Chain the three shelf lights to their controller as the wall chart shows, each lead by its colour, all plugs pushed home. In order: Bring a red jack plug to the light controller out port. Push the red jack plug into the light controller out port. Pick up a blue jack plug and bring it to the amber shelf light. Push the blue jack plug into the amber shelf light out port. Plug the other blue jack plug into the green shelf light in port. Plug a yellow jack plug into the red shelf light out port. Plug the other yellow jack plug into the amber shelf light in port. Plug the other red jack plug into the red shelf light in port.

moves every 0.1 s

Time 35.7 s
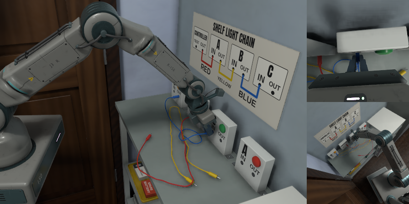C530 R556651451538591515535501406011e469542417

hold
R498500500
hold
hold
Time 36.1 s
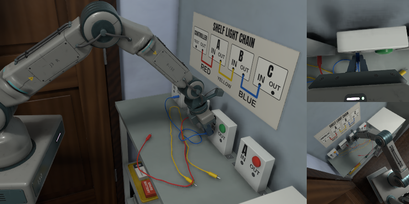C530 R556651451539591515535500406011e469542418

R498500500500500501516
hold
hold
hold
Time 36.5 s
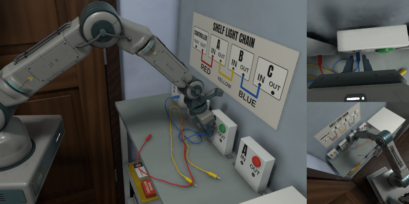C530 R556651451538591515535500406027e469542418

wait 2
R499498499
R496494497
R492489492500503500500
R489484484500507500500
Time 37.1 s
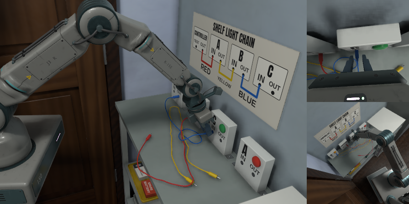C530 R554649450539591514533500406027e467540417

R489484476500512500500
R491487468500516500500
R495493463500518500500
R498497461500518500500
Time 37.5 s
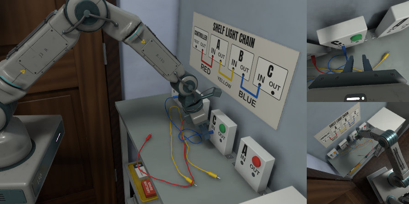C530 R550644435541591505510501401027e461533418

R501500461500518500500
R503502462500518500500
R504505462500518500500
R505506462500518501500
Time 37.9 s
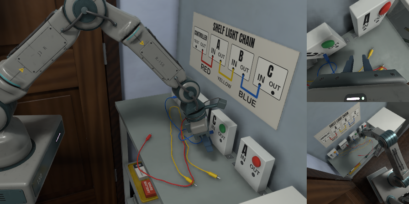C530 R551645420541591494484501401027e461532418

R505507464500517500500
R505509469499516500500
R503510477499514500500
R502509487500510500500
